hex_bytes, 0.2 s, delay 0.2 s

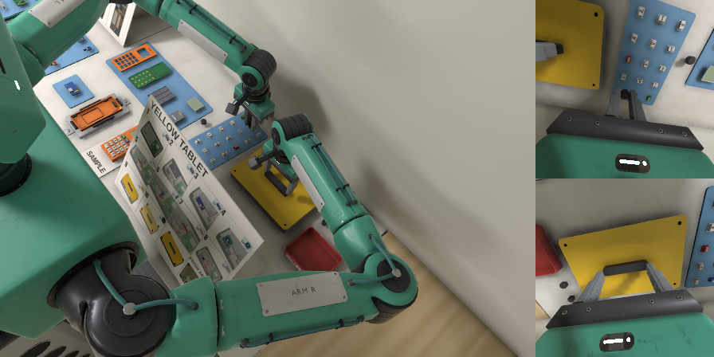R 130 886 497, 0 100 -1, -66 1 75, 79. L 53 871 660, 0 100 -1, -67 1 74, 16. Base. Camera 948, 10 87 49, 99 -11 0

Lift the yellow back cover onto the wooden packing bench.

80080080080080080005B872A11809800800800FFF800800800
